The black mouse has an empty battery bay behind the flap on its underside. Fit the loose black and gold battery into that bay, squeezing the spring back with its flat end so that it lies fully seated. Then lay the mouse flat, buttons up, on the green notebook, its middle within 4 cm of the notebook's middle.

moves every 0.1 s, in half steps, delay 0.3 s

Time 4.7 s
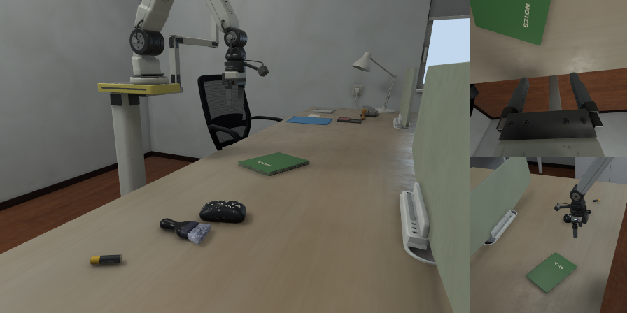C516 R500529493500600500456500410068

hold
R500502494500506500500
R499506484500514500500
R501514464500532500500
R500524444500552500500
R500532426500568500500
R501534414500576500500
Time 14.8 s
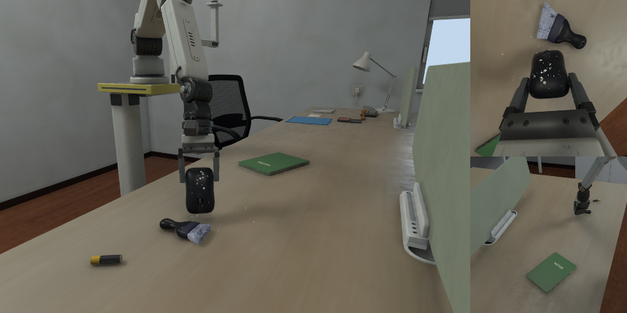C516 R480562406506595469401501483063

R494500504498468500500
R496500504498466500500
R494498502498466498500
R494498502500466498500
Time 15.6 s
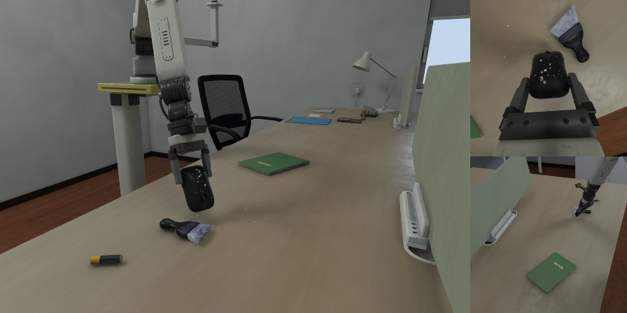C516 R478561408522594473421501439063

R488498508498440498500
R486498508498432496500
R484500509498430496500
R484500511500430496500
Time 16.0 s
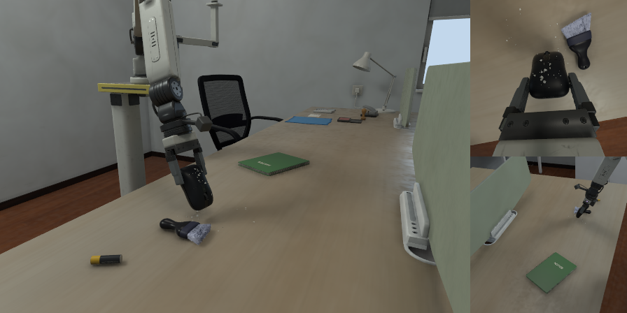C516 R476561409530593480444501417063

R484498511500430496500
R482498511500432498500
R484500511498434498500
R486500508496442506500
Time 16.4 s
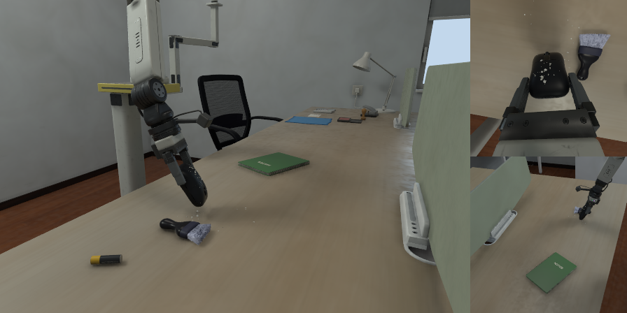C516 R473561411538592494484501401063

R486502508492452514500
R490502506487464526500
R494504502479476537500
R496504502475488543500
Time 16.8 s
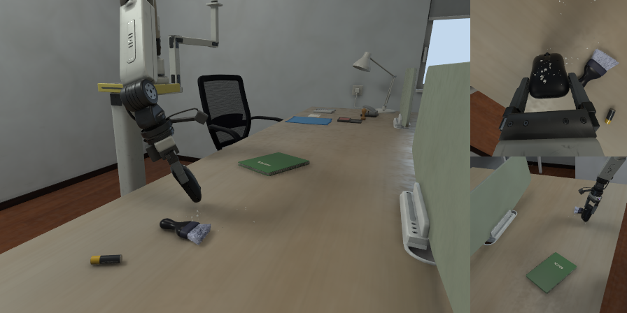C516 R470561413535592514537500407063

R498504502473496541500
R500500500473500539500
R500500500473500539500
R500500498475500539500
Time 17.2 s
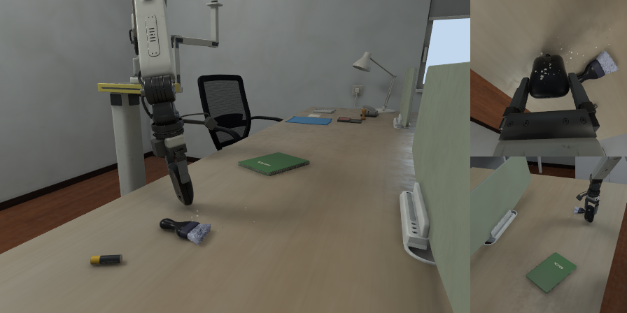C516 R468562414509599507555501416063

R500500498475500539500
R500498500471500543500
R500498502468500549500
R502496500466500551500
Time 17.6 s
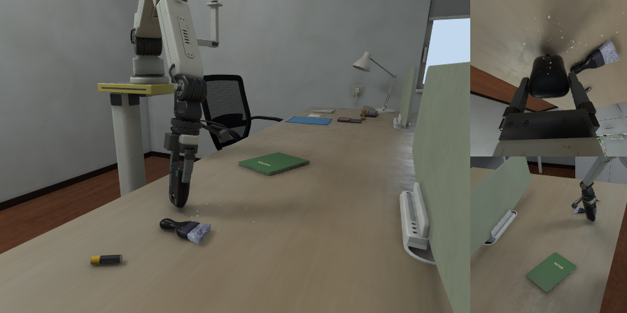C516 R468562414481597488555500416063

R504496500464500551500
R510500506467500545500
R518508511475500535500
R525514515487500520500
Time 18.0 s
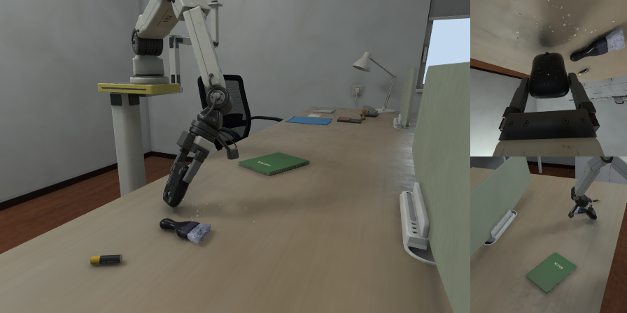C516 R468562414450581468555501417063

R527518517494500508500
R527520519
R527522519502500498500
R529522517504500496500
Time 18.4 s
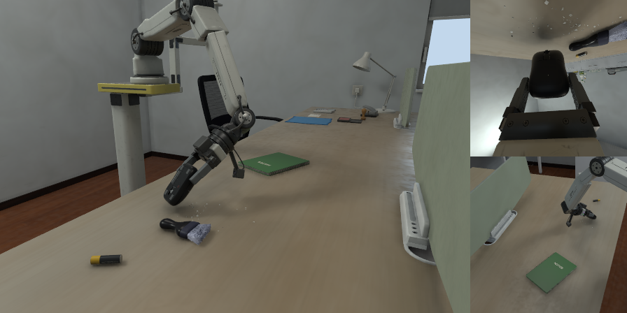C516 R472563416432558455555500417063

R529524519506500492500
R529526519510500486500
R527528517513500482500
R527530517515500477500
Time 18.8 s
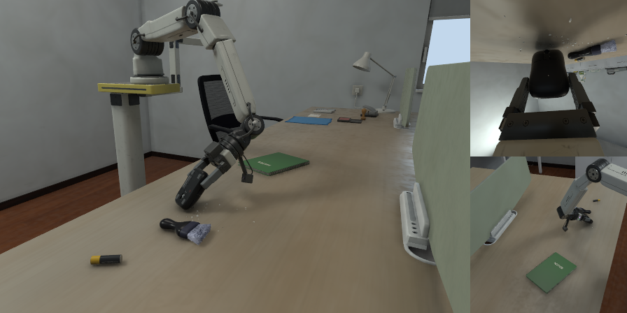C516 R477567420432559455555500416063

R525534515517500475500
R516530511515500475500
R510522508513500480500
R506512504510500486500
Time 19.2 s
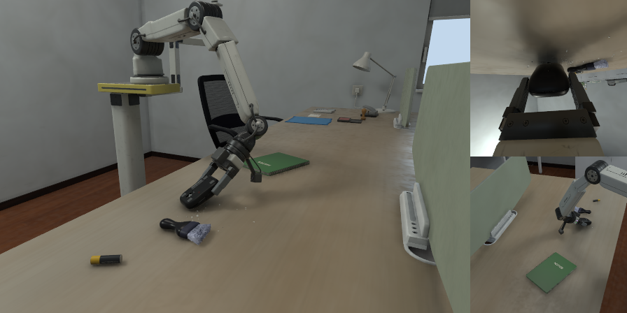C516 R483573424441570461555500417063

hold
R500502500
hold
hold
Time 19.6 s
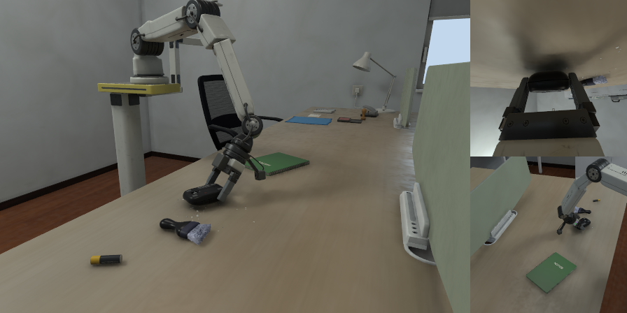C516 R486578426452582468555500416063

R500502500500500500505
hold
R500500500
hold
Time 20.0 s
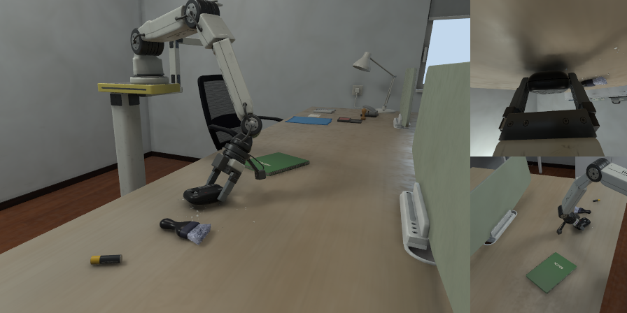C516 R486578426452582468555500417063

hold
hold
hold
hold
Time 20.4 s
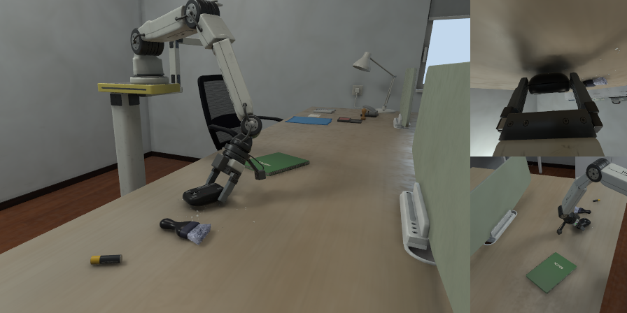C516 R486578426452582468555500417068

R500486500
R498472500500502500500
R498462500500506500500
R496456500502514500500
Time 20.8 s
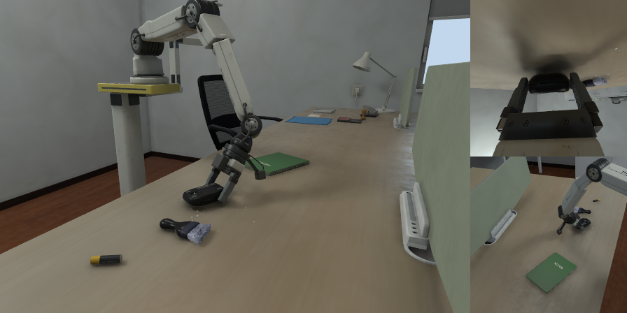C516 R486578426452582468555500417068

R490460500502534502500
R484470499504556502491
R484480499506568500500
R484484501506570500470
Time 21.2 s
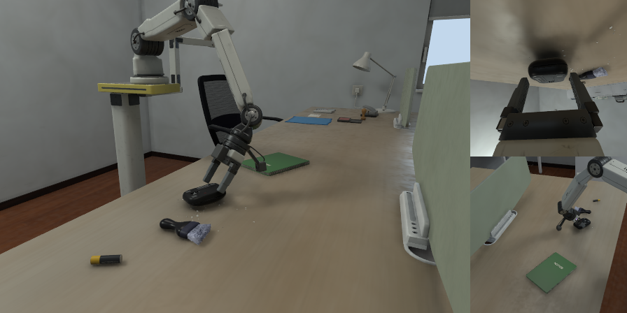C516 R486571426451582471551500414068

R484490501506572500500
R486496500504572498488
R488504500504572498500
R488508498504570498500
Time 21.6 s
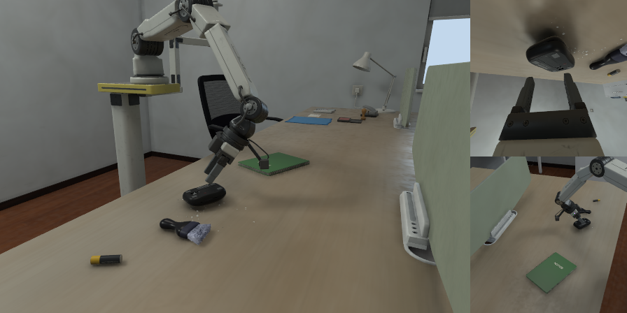C516 R483566426443582498508503400038

R490512498504566498500
R492514498504558498500
R494512500502542498500
R496506498502526498500
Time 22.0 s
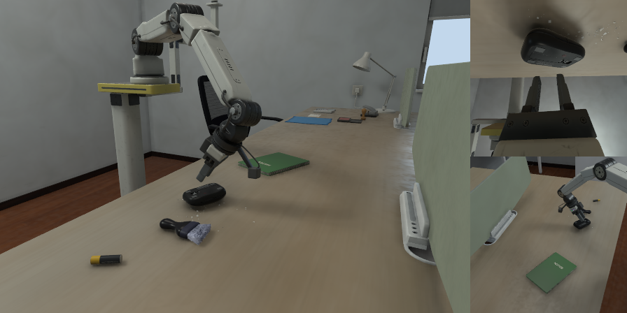C516 R480566426452583529457507410026

hold
R500502500
hold
hold
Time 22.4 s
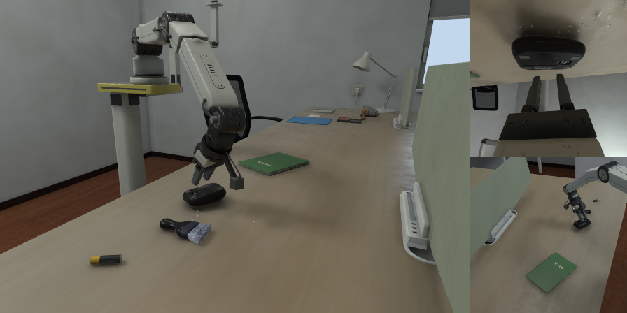C516 R478568426466583545430509429026

hold
hold
hold
hold
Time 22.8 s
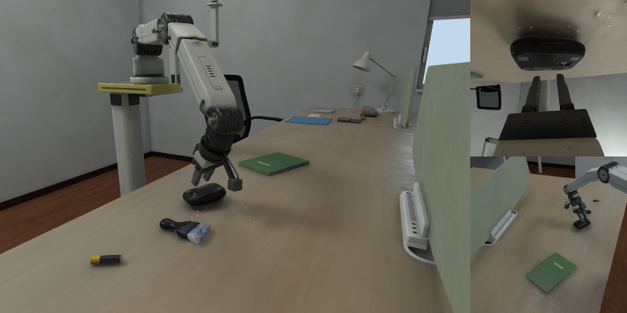C516 R478568426466583545430510430026

R500508500500502500500
R502518500502502500500
R500518500
R500514500
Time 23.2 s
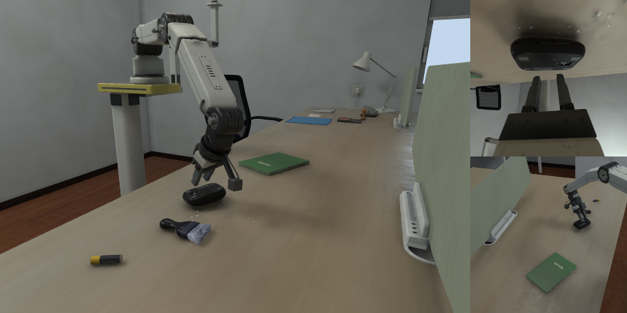C516 R478568426466583545430510430026

R500512500
R500514502
R500516502
R500518502
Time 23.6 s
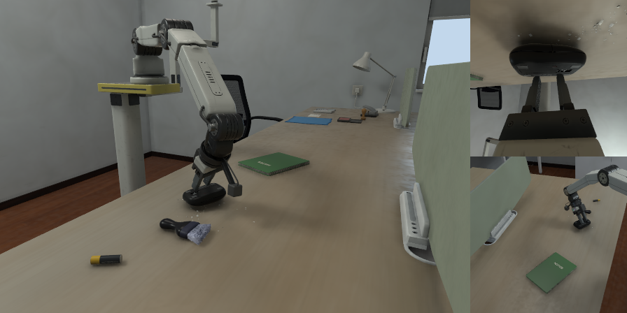C516 R479571425467582546429510430026

R500520504496500504500
R502518504492500508500
R502518504492500510500
R502518504492500512500
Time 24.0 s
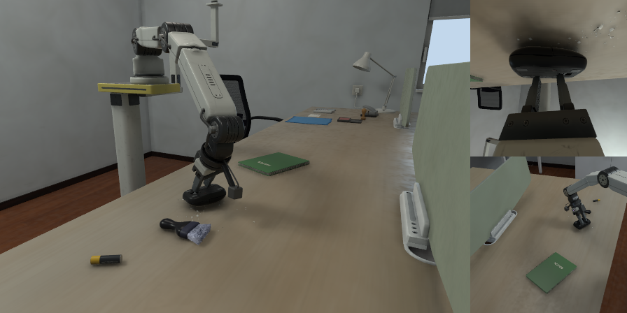C516 R479572425466582546429510430026

R502518506490500510500
R502520506490500508497
R500520504494500506500
R500520504494500506500
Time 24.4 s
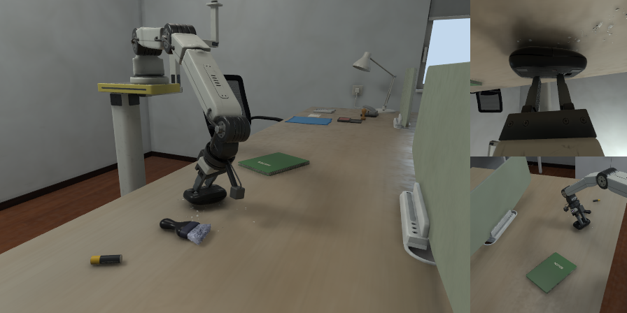C516 R479572426460581543429502430026

R500520504492500506500
R502520504492500508500
R502520506490500510500
R502520506488500512500
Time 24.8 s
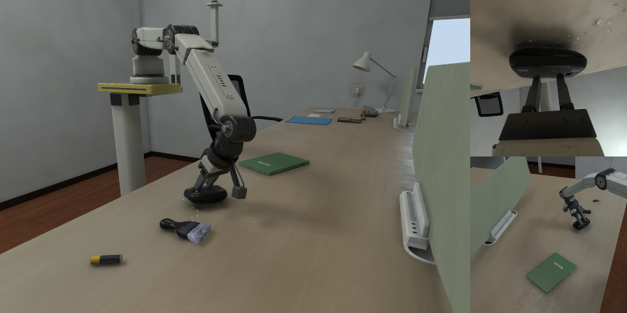C516 R480572426456580540429496430025

R502520506488500514500
R502520506489500516500
R502520506487500516500
R502520506486500514500
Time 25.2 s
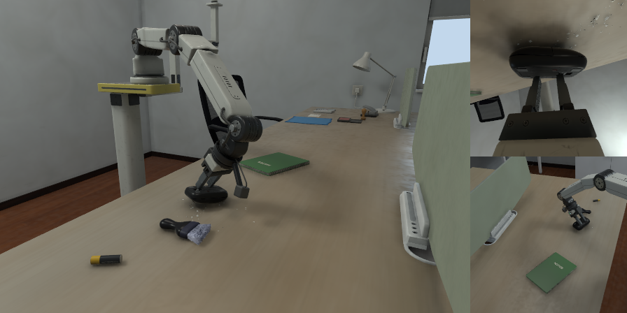C516 R481571426450579536429487430025

R502520506486500514500
R502520506487500516500
R500520506486500514500
R500520506488500512500
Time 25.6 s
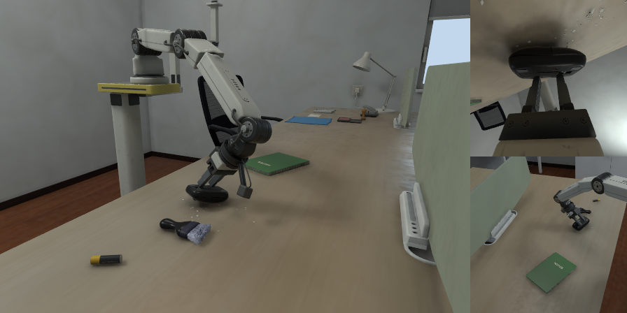C516 R482571427441575531432474432025

R498520504492500510500
R496520504494500508500
hold
hold
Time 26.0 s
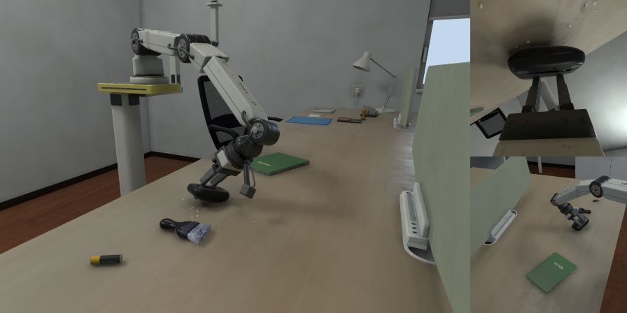C516 R483570427433570525435462434025

R496522502
hold
hold
hold
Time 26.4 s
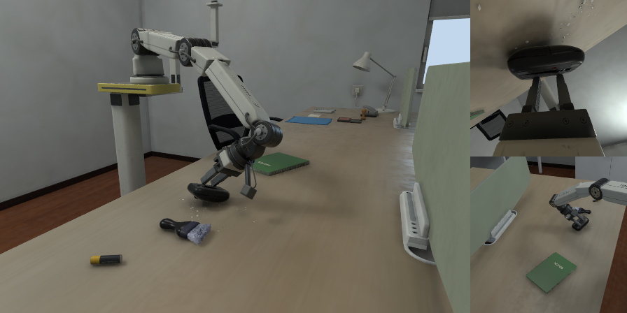C516 R483570428430568524437458435025

R496520502
R496516502496500500503
R494510502
R494502500
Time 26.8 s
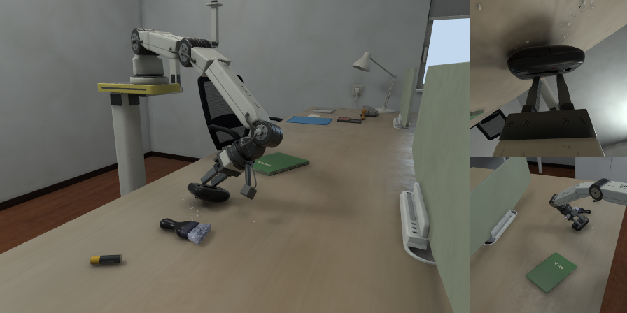C516 R483570428430567525437458435025

R494494498498496498500
R496486496498492494500
R498484494496482486500
R498488492493472478500
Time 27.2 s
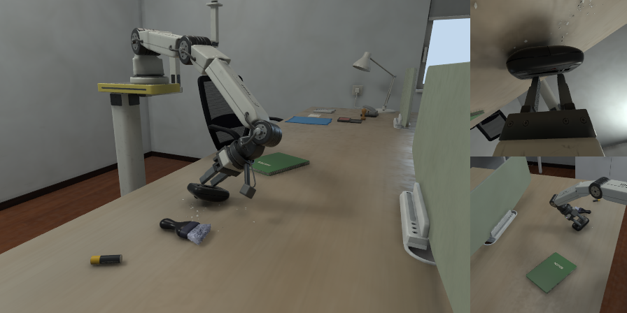C516 R482570428430568524437458435028

R498492490493462472500
R498494488495454466500
R498494486495448462500
R500496488497444458500
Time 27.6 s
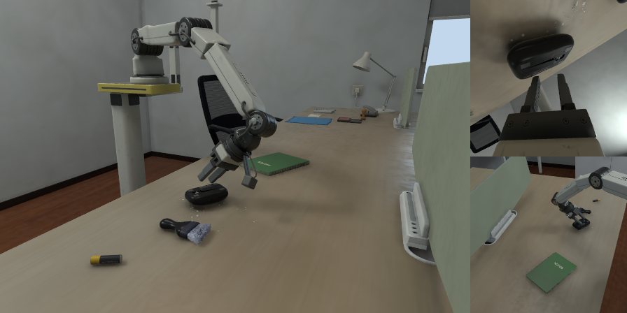C516 R481568426435575513441461429028

R502498490501444456500
R502498492505446458500
R502500492505450462500
R502500494507456466500
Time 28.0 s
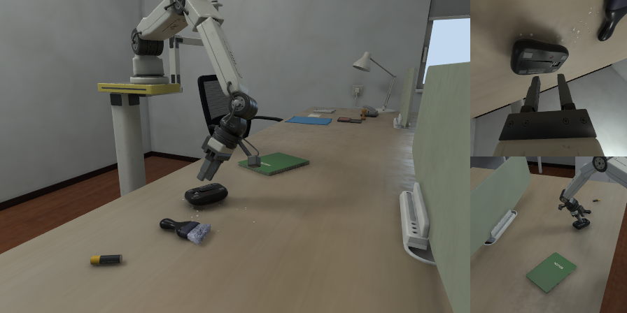C516 R481566424457590490462472412028

R500502496509464474500
R500502498509468478500
R500502500509470480500
R500500498509472482500
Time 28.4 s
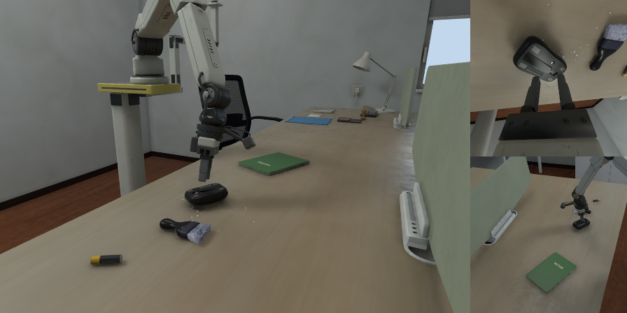C516 R481566423485598483487482403028

R500502498509472482500
R500504500511470482500
R500502500513468482500
R502502500513466480500
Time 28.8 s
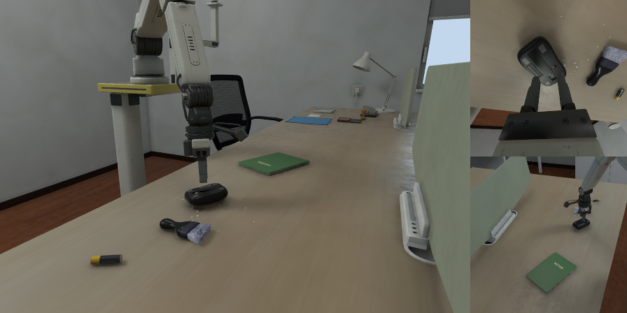C516 R481567422507599490509489401028

R500504502517462475500
R498504502519458473500
R498502502517464479500
R498502502512476486500
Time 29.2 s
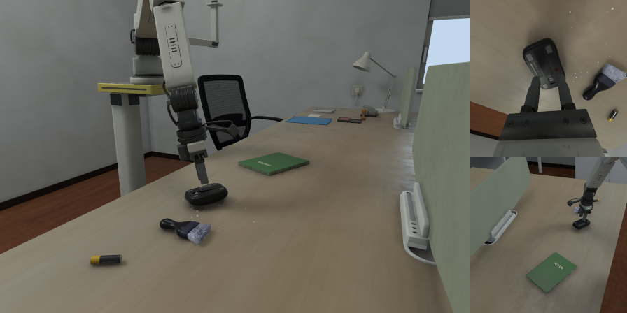C516 R481567422521598502530496405028

R498502500506488494500
hold
hold
hold
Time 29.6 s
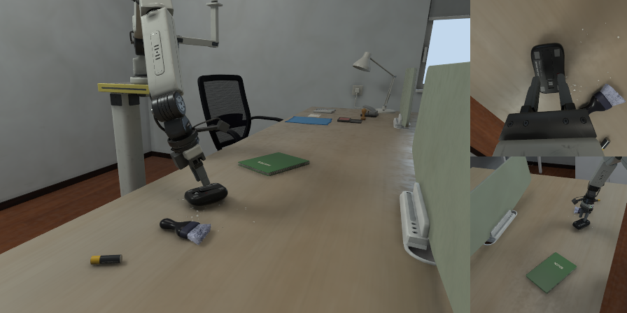C516 R481568422533592520552500414028

hold
hold
hold
hold
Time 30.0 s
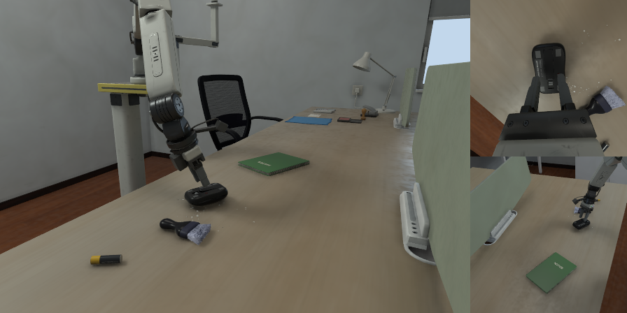C516 R481568422533592522553500415028

hold
hold
hold
hold
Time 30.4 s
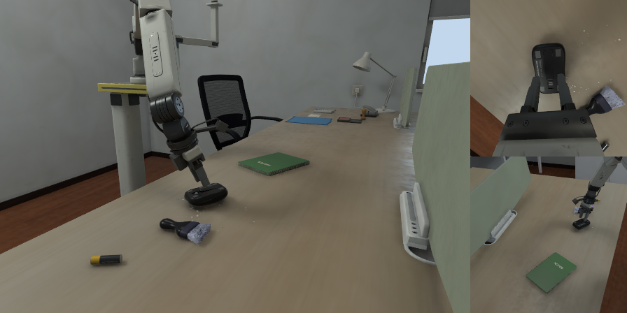C516 R481568422533592522553500415028

hold
hold
hold
hold
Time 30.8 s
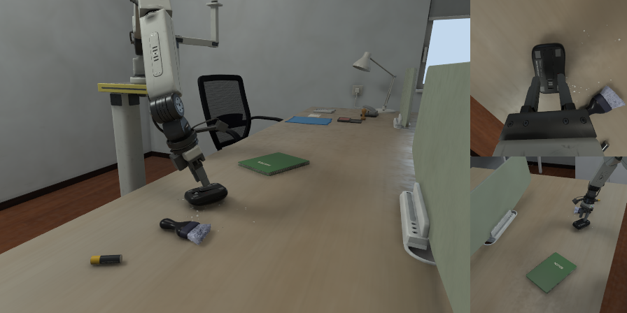C516 R481568422533592521553500415028

hold
hold
hold
hold
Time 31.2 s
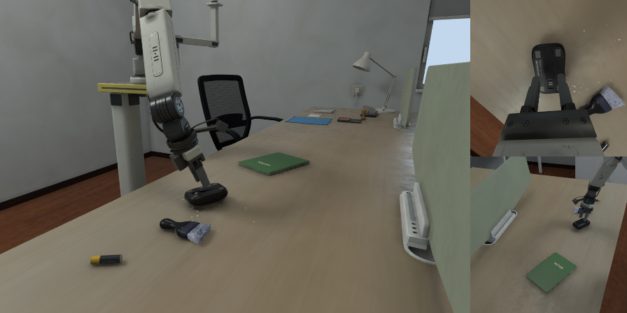C516 R481568422533592521553500415028

hold
hold
hold
hold
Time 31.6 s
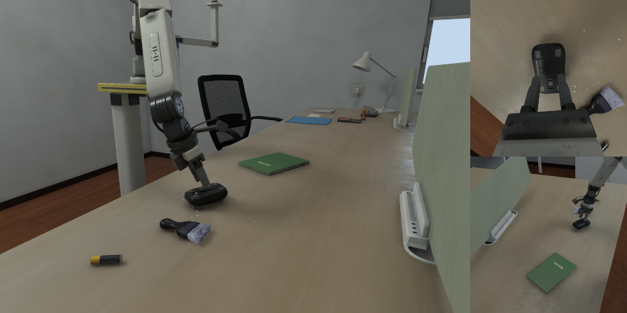C516 R481568422533592521553500415028

hold
hold
hold
hold
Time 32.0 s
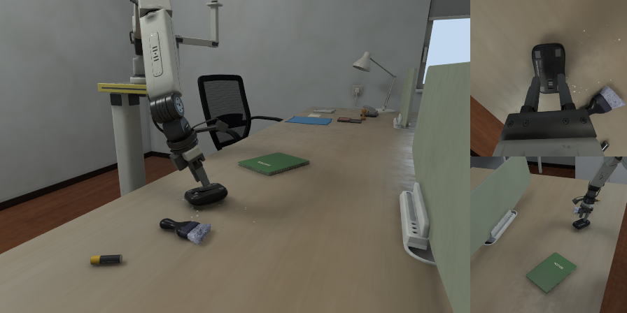C516 R481568422533592521553500415028

hold
hold
hold
hold
